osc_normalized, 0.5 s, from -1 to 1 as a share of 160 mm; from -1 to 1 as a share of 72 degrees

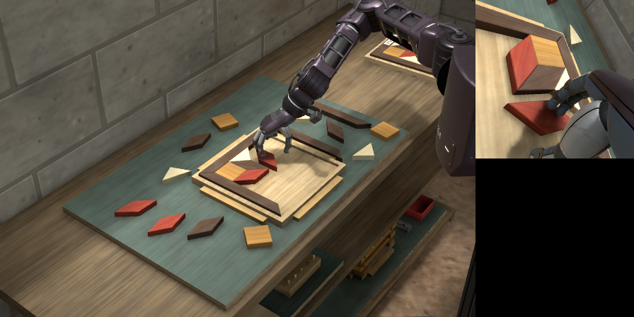R 450 -252 882, -4 0 -100, 100 8 -4, 46, tips 13 10 104, 20 68 105, 6 70 106, -9 35 49, -18 35 44. Base. Camera 565 1183 1924, -1 -80 -60, -100 2 -1

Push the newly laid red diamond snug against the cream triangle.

[-0.145, 0.019, -0.071, 0.002, 0.034, 0.000, -0.14, 0.000, 0.000, 0.000, 0.000, 0.000, 0.000, 0.000, 0.000, 0.000, 0.000, -0.002, 0.025, -0.004, 0.004, 0.006, 0.000, 0.000, 0.000]
